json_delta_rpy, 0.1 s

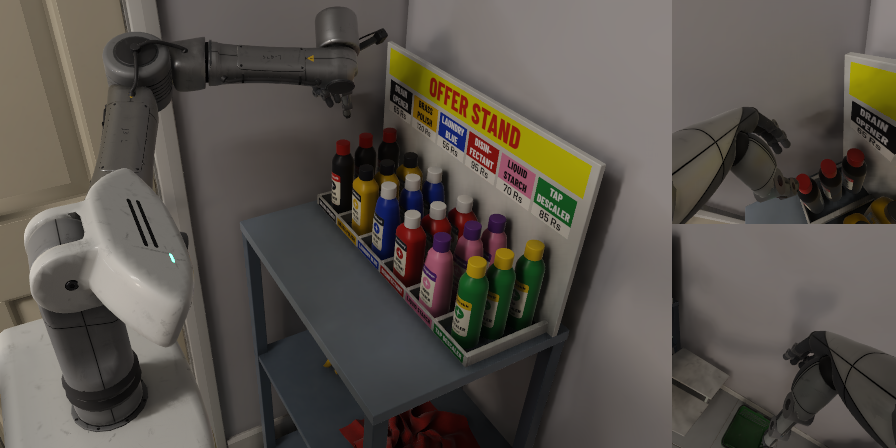R 488 -465 436, 0 0 -100, 100 0 0, 104, tips 9 -10 133, 25 112 135, 7 113 135, -11 113 131. L 626 646 272, 25 2 -97, 2 -100 -1, 46, tips 13 -19 134, 26 -82 135, 7 -82 135, -11 -44 70. Base. Camera 68 -439 826, 37 73 -58, 89 -45 0

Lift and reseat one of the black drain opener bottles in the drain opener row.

{"left": {"position": {"x": -13.3, "y": -0.4, "z": 7.6}, "rotation": {"roll": -0.2, "pitch": 0.9, "yaw": -0.2}}}
